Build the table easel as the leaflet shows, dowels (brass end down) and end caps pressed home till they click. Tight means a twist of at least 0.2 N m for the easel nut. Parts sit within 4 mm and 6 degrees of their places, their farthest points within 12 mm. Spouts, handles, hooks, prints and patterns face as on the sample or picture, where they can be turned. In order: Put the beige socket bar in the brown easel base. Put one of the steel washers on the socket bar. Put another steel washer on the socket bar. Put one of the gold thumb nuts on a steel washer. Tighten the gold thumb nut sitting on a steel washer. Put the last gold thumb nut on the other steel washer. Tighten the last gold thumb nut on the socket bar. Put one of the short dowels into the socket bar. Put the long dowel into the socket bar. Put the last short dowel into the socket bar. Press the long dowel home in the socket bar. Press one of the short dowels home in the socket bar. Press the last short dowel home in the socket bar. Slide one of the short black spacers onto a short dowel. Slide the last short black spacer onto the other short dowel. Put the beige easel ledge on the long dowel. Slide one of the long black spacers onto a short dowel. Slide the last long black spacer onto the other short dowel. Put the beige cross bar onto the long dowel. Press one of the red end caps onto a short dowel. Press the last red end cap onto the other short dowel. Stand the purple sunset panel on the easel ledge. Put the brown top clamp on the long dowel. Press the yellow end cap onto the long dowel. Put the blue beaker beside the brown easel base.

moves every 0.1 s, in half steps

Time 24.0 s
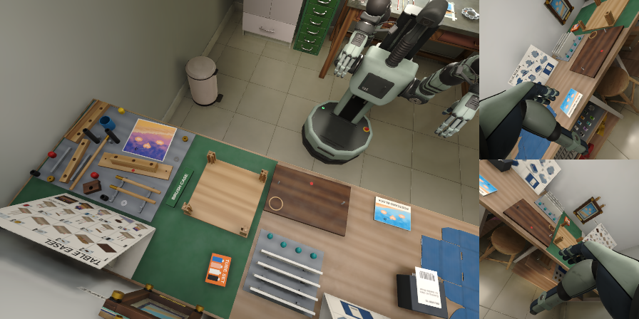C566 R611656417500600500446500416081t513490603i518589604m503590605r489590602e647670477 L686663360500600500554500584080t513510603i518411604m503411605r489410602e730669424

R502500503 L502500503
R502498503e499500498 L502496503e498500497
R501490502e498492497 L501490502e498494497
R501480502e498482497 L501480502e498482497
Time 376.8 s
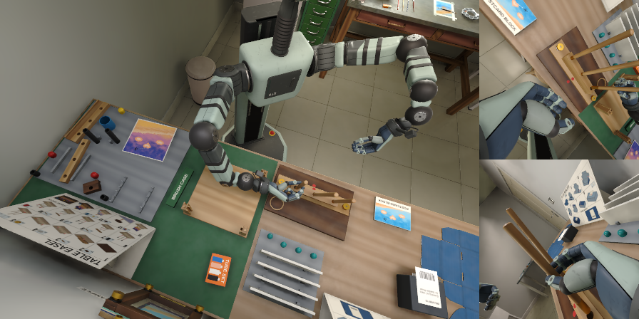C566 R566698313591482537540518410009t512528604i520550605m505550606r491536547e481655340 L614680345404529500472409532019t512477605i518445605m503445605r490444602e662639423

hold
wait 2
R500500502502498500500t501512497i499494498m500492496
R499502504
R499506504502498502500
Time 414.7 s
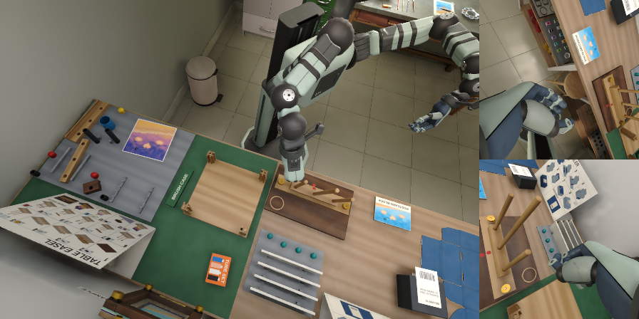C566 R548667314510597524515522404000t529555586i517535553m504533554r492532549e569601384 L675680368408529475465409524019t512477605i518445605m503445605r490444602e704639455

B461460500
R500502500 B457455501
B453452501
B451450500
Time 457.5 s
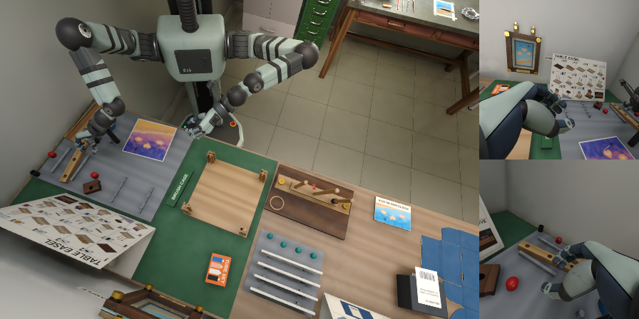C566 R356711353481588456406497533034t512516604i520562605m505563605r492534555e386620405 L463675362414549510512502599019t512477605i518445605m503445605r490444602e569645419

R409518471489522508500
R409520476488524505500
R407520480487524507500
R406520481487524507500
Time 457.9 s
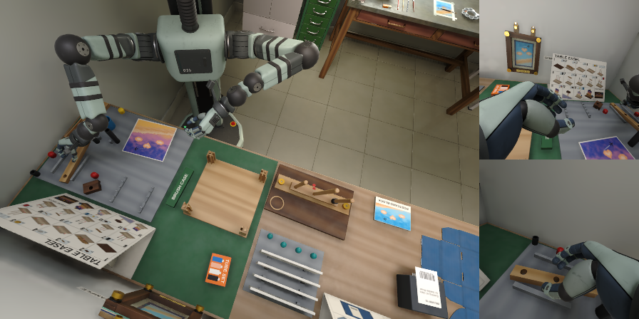C566 R338715348471584454412496548034t512516604i520562605m505563605r492534555e381629399 L463675362414549510512502599019t512477605i518445605m503445605r490444602e569645419

R407520484487526507500
R404522489485528508500
R405522492485528508500
R408522496487528509500
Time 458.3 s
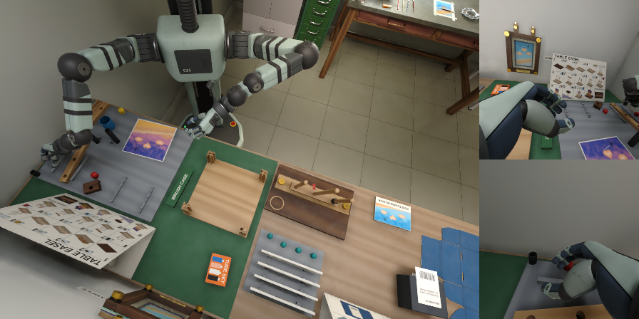C566 R315721344456576453425498566034t512516604i520562605m505563605r492534555e376641394 L463675362414549510512502599019t512477605i518445605m503445605r490444602e569645419

R415520499487526507500
R427518498488522505500
R446510500491516504500
R468506502495510504500
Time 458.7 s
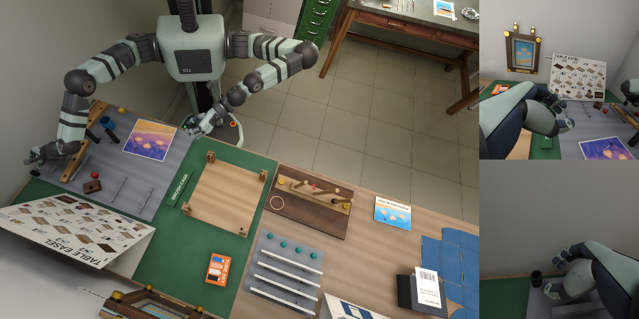C566 R301724343446572455436500577034t512516604i520562605m505563605r492534555e374654391 L463675362414549510512502599019t512477605i518445605m503445605r490444602e569645419

R487500503496504503500
hold
hold
R501498503
hold
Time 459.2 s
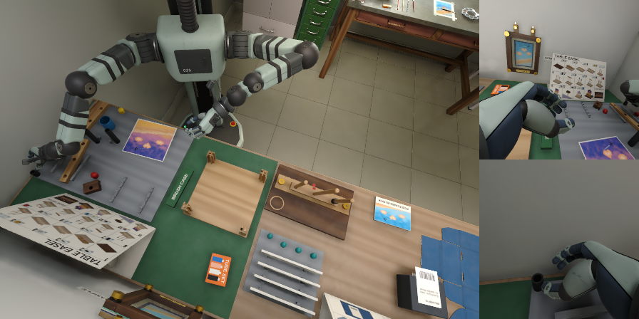C566 R300724343446571455436500577034t512516604i520562605m505563605r492534555e373656390 L463675362414549510512502599019t512477605i518445605m503445605r490444602e569645419

hold
R497504496
R491510491
R484520483
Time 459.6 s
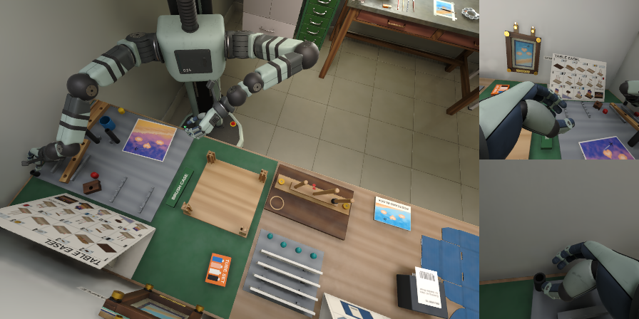C566 R298726342445571455436500577034t512516604i520562605m505563605r492534555e374659390 L463675362414549510512502599019t512477605i518445605m503445605r490444602e569645419

R479526480502500501500
R483528485
R489524490
R496514495
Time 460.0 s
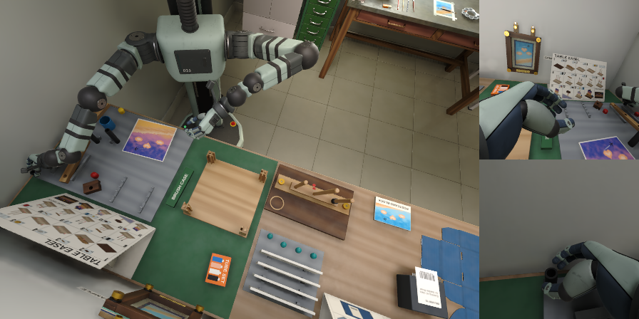C566 R295732338445571456437499577034t512516604i520562605m505563605r492534555e375673388 L463675362414549510512502599019t512477605i518445605m504445605r490444602e569645419

R500508500
hold
hold
hold
Rt501503500i500497500m500497500
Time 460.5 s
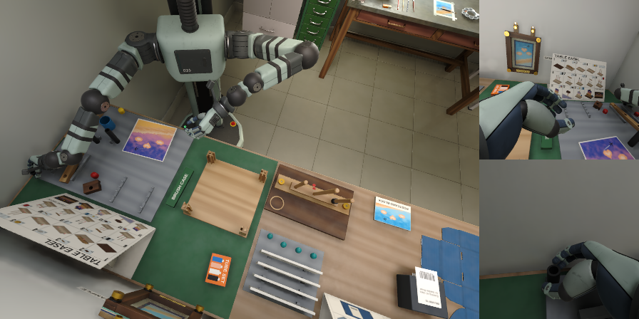C566 R294733338445571456436499577034t512516604i520562605m505563605r492534555e376676388 L463675362414549510512502599019t512477605i518445605m503445605r490444602e569645419

Rt501504500i500495500m500495500
Rt501504500
Rt500504500i500495500m500495500
Ri500495500m500495500
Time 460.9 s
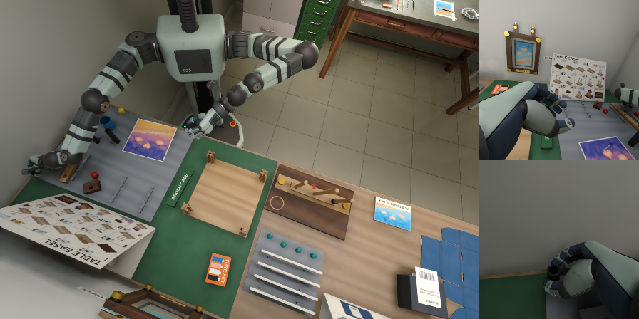C566 R294733338445571455436499577024t513520604i520557605m505557605r492534555e376676388 L463675362414549510512502599019t512477605i518445605m503445605r490444602e569645419

Rt500503500i500495500m500495500
Rt500503500i500495500m500495500
Rt500503500i500495500m500495500
Rt500499500i500495500m500499500
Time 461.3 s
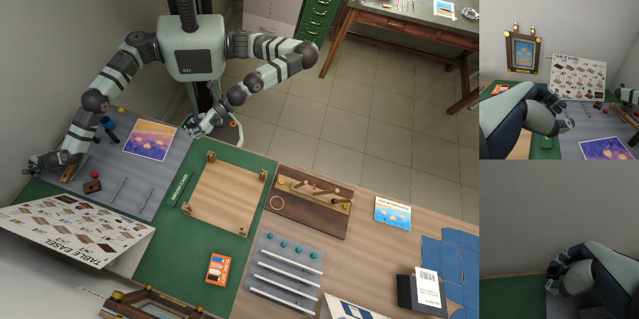C566 R294733338445571456436499577018t513521604i520552606m505553606r492534555e376676388 L463675362414549510512502599019t512477605i518445605m503445605r490444602e569645419

Rt500502499i499499499m500499499
Rt501508498i499498498m500497498r500500499
Rt501514497i499497498m500495498r500500497
Rt501510498m500496499
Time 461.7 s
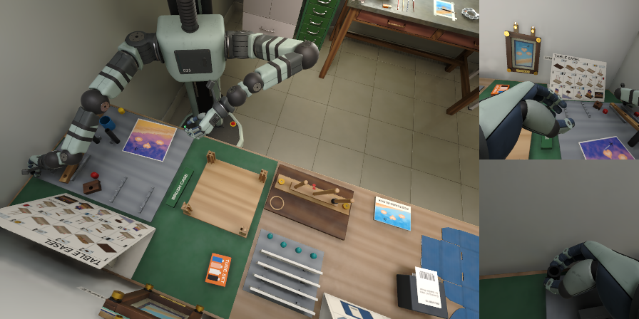C566 R294733338445571455436499577016t513523604i520551605m505552605r492534553e376676388 L463675362414549510512502599019t512477605i518445605m503445605r490444602e569645419

R501494503
R501486503t500507498r500500498
R503476504m499495498r500500498
R502466505r500500498
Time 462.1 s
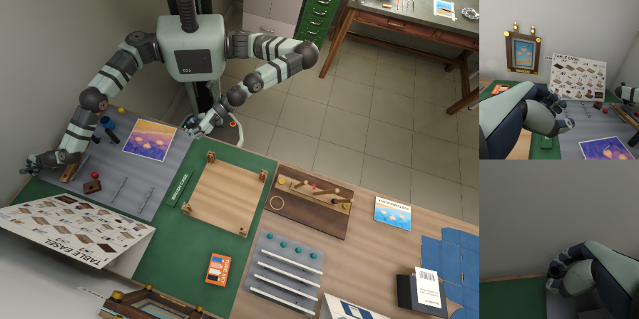C566 R294730338445571455436499577016t513523604i520551605m505553605r492534551e376674388 L463675362414549510512502599019t512477605i518445605m503445605r490444602e569645419

R502460505
R502462505m500495498r500500498
R503470504
R503482504
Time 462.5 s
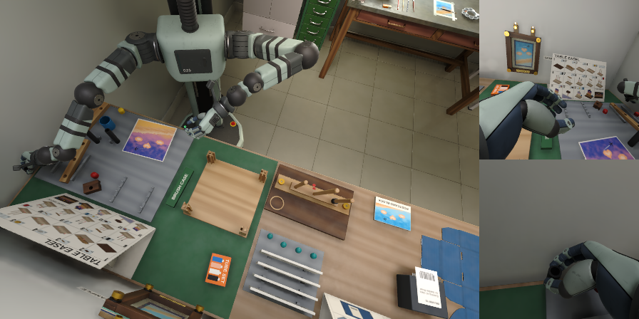C566 R294723338445571455436499577016t513523604i520551605m505552605r492534549e375667388 L463675362414549510512502599019t512477605i518445605m503445605r490444602e569645419

Rr500501498
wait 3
Rr500501500
R505496503
hold
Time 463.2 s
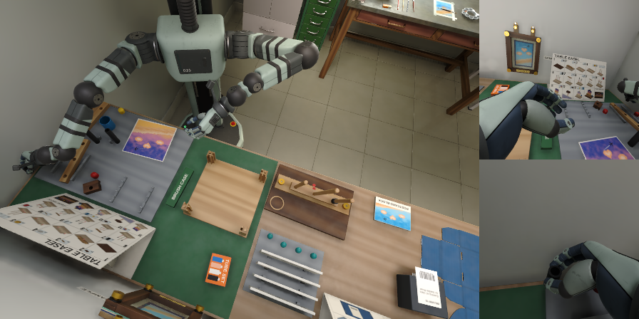C566 R295723338445571455436499577016t513523604i520551605m505552605r492535547e375666388 L463675362414549510512502599019t512477605i518445605m503445605r490444602e569645419

hold
hold
R511494505 L501490503
R521488506 L501478503
